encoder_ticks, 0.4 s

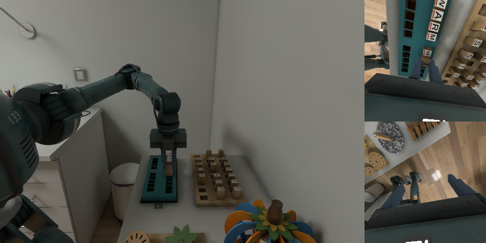R joints 163 57 -135 95 -55 108 -152, 373 -361 290, 0 0 -100, 0 -100 0, 110. L joints 122 65 -120 117 -79 82 -27, 396 293 51, 1 -1 -100, 97 26 1, 19. Torso joints 264. Base. Camera 564 -266 432, -20 91 -36, 97 22 1
3901,2693,509,3124,1427,3277,323,110,3430,2789,678,3381,1145,2985,1740,19,264,0,0,2048

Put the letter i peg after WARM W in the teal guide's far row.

3901,2693,509,3124,1427,3277,323,110,3416,2790,673,3384,1131,2970,1743,10,264,0,0,2048
